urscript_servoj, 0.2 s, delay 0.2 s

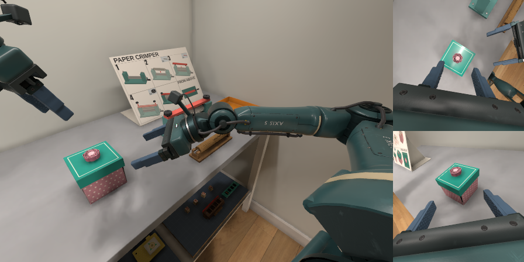R joints 80 70 -82 125 -85 26 -9, 459 -116 122, 47 78 -41, 86 -52 -2, 100. L joints 130 22 -109 83 -54 69 -3, 512 26 247, 24 -33 -91, -84 -54 -3, 58. Torso joints 248. Base. Camera 104 -48 396, 71 -45 -55, -54 -84 0
servoj([1.3941, 1.2180, -1.4288, 2.1827, -1.4780, 0.4454, -0.1548]) # right
rq_move(22) # right
servoj([2.2770, 0.3927, -1.9100, 1.4484, -0.9370, 1.2076, -0.0478]) # left
rq_move(120) # left
set_torso([0.248])
set_base([0.000, 0.000, 0.0000])

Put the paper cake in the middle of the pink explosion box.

servoj([2.2779, 0.3916, -1.9077, 1.4426, -0.9335, 1.2169, -0.0505]) # left
set_base([0.000, 0.000, -0.0001])
